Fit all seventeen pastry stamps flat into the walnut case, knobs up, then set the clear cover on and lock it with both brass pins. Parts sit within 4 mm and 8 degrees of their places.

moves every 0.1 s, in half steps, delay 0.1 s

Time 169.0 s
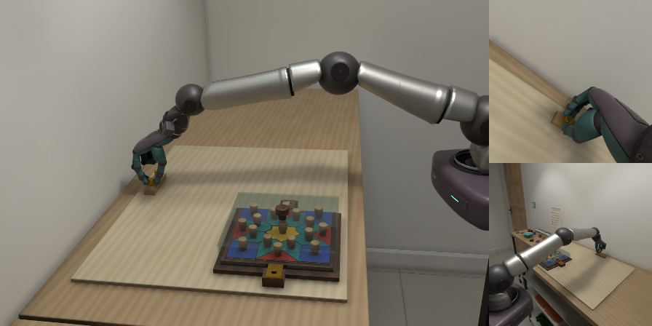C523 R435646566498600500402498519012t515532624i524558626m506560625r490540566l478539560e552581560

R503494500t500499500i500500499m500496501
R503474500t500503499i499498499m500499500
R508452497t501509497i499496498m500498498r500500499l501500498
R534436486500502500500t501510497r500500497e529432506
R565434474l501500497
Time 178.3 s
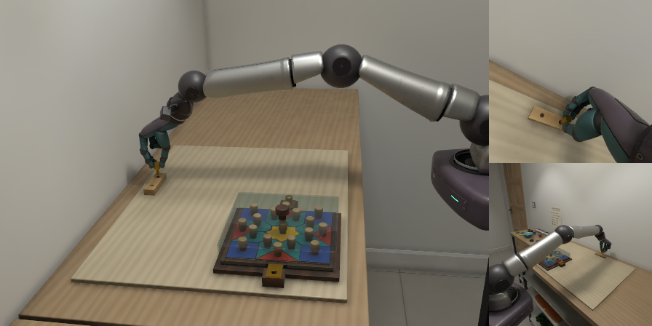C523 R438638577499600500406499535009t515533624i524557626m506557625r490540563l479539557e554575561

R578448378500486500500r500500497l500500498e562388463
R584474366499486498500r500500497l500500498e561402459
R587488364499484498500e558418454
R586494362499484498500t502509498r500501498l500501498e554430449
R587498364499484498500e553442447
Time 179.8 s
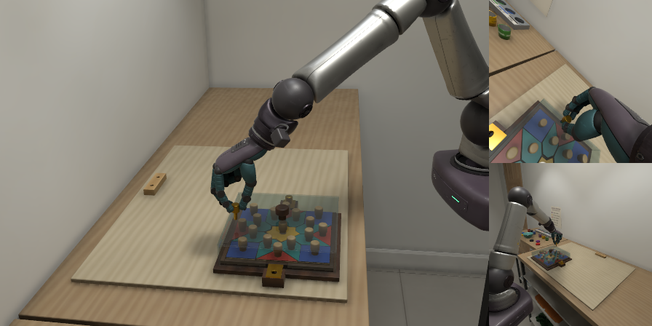C523 R491626487499600500400499500009t515533625i524557625m507557625r490542556l478542551e589533527

R575520385500486500500
R560540408500488500500e501512457
R535554446
R515554477
R505540497
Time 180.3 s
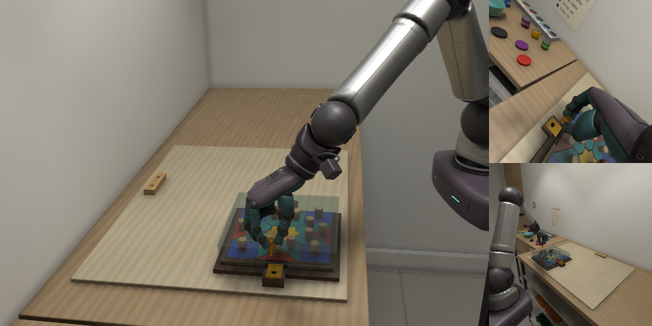C523 R506632463500600500400500491009t515533625i524557625m507557625r490542556l478542551e592534517

R502520503
hold
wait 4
R502498503
R501498504
hold
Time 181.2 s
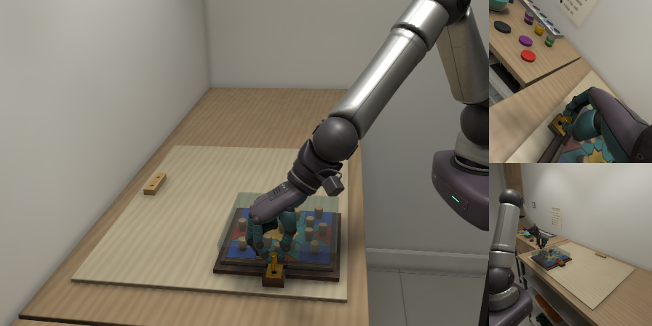C523 R506638462500600500400500491009t515533625i524557625m507557625r490542556l478542551e590536515

hold
hold
R502502503
R503506505t503509497m499497499
R503510505
R502512503
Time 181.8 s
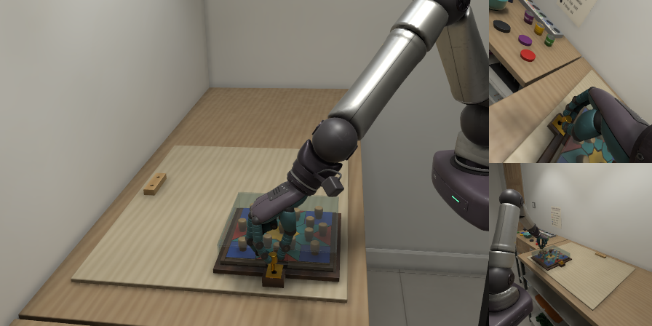C523 R506638463500600500400500491009t516533625i524557625m507557625r490542556l478542551e590536515

R502516503
R502518503
R502518503t501508497i498493498
R501518502
R501512502
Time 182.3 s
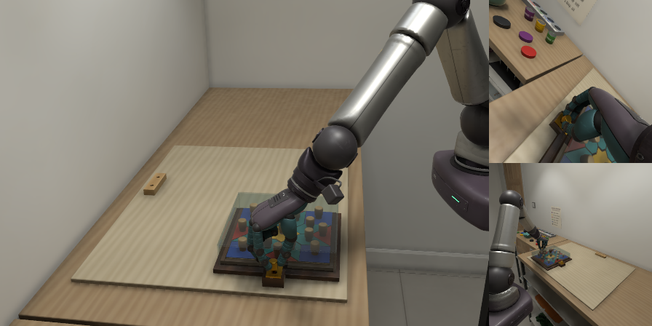C523 R506642463500600500400500491009t516534624i524558626m506557625r490542556l478542551e589537513

R502508503
hold
hold
Rt500510498
Rt500511497i498493497
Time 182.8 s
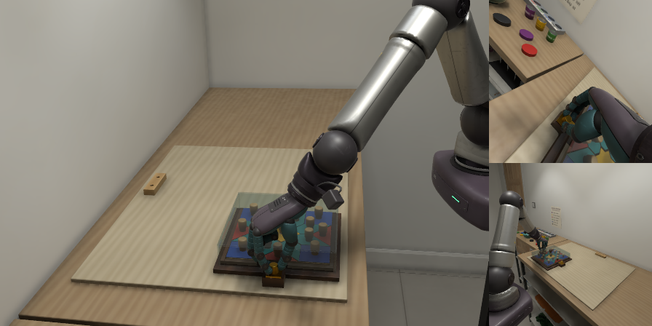C523 R506644463500600500400500491009t516533624i524557626m506556625r490542556l478542551e589538512

Rt500513497i498492498m500497499
Rt501509497i499494498m500498499
R501500502t500503499i500498499m500499499
R501498502t500499500i500501500m500501500
Rt500497500i500503500m500504500
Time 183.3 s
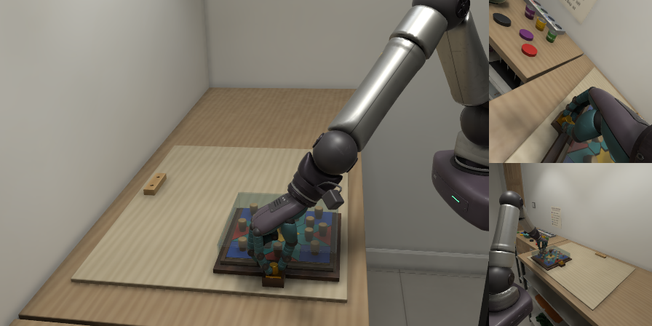C523 R506644463500600500400500491009t516532624i524557625m506557624r490542556l478542551e589538512

R502494503t500495500i500505500m500506500
R502478503t500483499i501519499m500518500r500499502l501498502
R503454500t500483500i500520500m500519501r500498506l500499503
R503420498t500489500r500500505l500498506
R503396490r500499503
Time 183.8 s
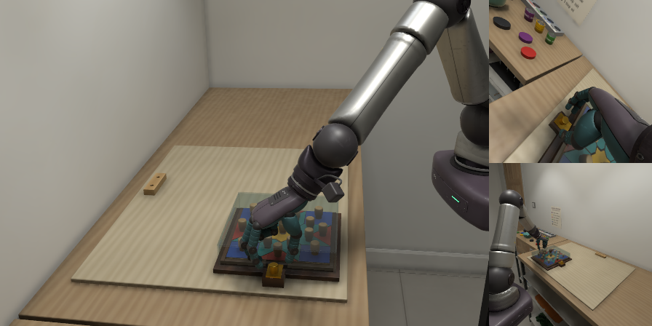C523 R506641463500600500400500491041t516518624i525574625m506573625r490541559l478540553e590537514

R507382475r500500502l500500503
R512388455r500500502l501500502
R518420436r500500502
R521456423r500500502
R521484429r500500502l500500501
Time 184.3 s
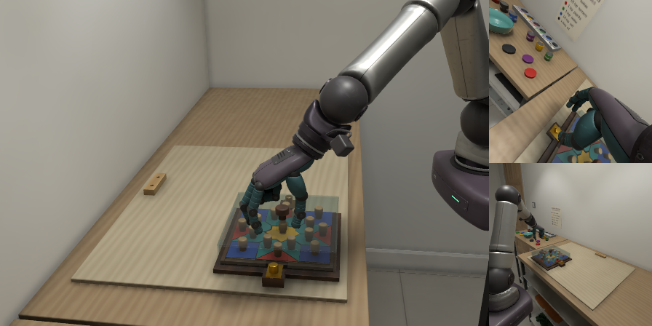C523 R508617454500600500400500491050t515514624i524580626m506579625r490541564l479539559e595532518

R513494446r500500502
R509498471r500499501
hold
R503498500
hold
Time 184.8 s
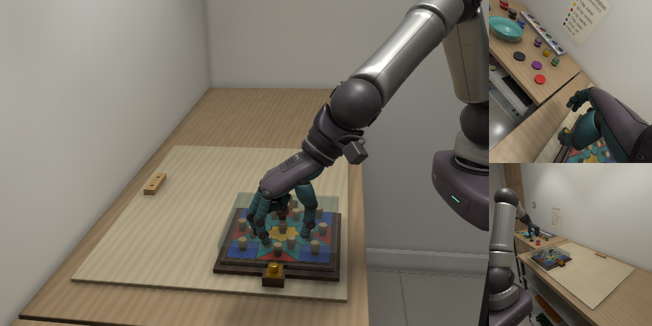C523 R511616444500600500400500491050t515514624i524580626m506579625r490540566l478539559e594535512

hold
hold
hold
hold
hold
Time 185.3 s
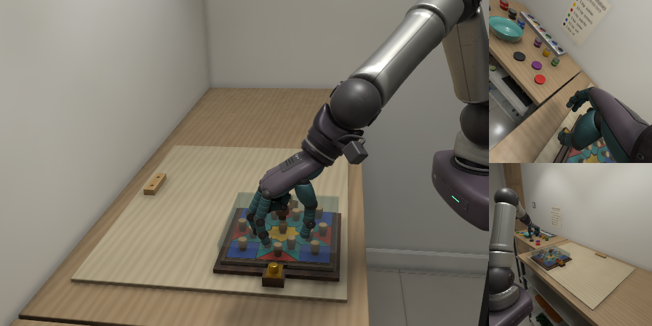C523 R510616444500600500400500491050t515514624i524580626m506579625r490540566l478539559e594535512

hold
hold
hold
hold
hold
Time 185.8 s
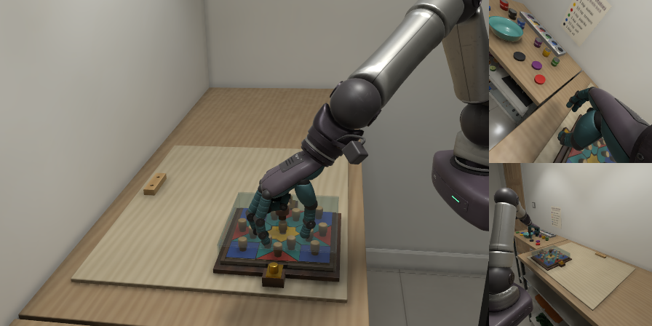C523 R510616444500600500400500491050t515514624i524580626m506579625r490540566l478539559e594535512

done
